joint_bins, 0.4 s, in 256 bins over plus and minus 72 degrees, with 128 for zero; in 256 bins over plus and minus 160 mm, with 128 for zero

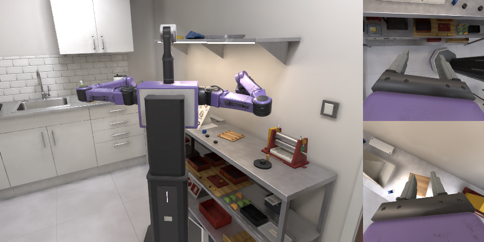R joints 98 127 101 142 54 90 9, 349 -480 284, 54 -20 -82, -35 -94 0, 37. L joints 103 89 82 129 90 74 -54, 422 232 234, 21 -54 -82, -93 -36 0, 72. Torso joints 824. Base. Camera -1251 -193 691, 94 9 -33, 9 -100 -2

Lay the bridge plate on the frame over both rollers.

128 128 128 128 128 128 128 101 128 128 128 128 128 128 128 196 128 128 128 139
